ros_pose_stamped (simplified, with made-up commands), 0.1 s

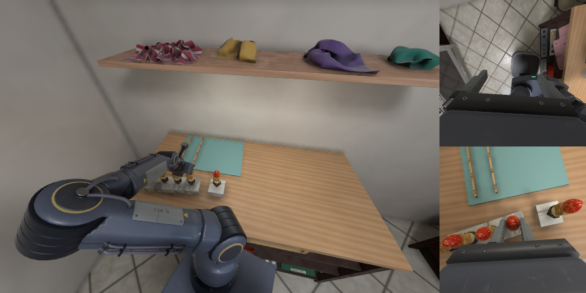R 354 -421 977, 8 -50 -86, -99 -14 0, 31. L 370 247 1284, 0 0 -100, 0 -100 0, 110. Base. Head -64 43. Camera 8 -74 1576, 32 -65 -69, -90 -44 0
right_pose: {position: {x: 0.3544, y: -0.4214, z: 0.9769}, orientation: {x: 0.729, y: -0.632, z: 0.199, w: 0.169}}
right_gripper: {position: 0.0305}
left_pose: {position: {x: 0.3705, y: 0.2468, z: 1.2845}, orientation: {x: 1.000, y: 0.000, z: -0.001, w: 0.001}}
left_gripper: {position: 0.1100}
base: {forward: 0.0000, left: 0.0000, turn_left: 0.000}
head: {pan: -1.119, tilt: 0.756}

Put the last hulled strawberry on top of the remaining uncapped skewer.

right_pose: {position: {x: 0.3541, y: -0.4206, z: 0.9675}, orientation: {x: 0.730, y: -0.632, z: 0.199, w: 0.169}}
right_gripper: {position: 0.0290}
left_pose: {position: {x: 0.3704, y: 0.2467, z: 1.2845}, orientation: {x: 1.000, y: 0.000, z: -0.001, w: 0.000}}
base: {forward: 0.0002, left: 0.0000, turn_left: 0.000}
